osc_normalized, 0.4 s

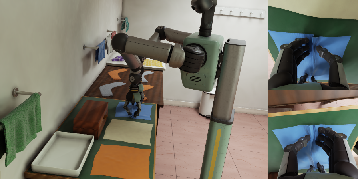R 458 -146 19, 0 1 -100, -96 -28 0, 20, tips 0 -17 145, 23 22 146, 0 20 147, -23 15 147. L 414 26 19, -1 0 -100, 96 28 -1, 18, tips 0 17 145, 23 -21 147, 0 -19 147, -23 -18 147. Base. Camera -126 1535 733, 32 -89 -33, -93 -36 8

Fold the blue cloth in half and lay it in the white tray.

[0.000, 0.000, 0.000, 0.000, 0.000, 0.000, 0.92, 0.000, 0.030, 0.001, 0.000, -0.019, 0.000, 0.000, -0.026, -0.003, 0.000, -0.034, 0.001, 0.000, 0.000, 0.000, 0.000, 0.000, 0.000, 0.95, 0.000, -0.033, 0.000, 0.000, 0.029, 0.000, 0.000, 0.033, 0.002, 0.000, 0.036, 0.002, 0.000, 0.000, 0.000]
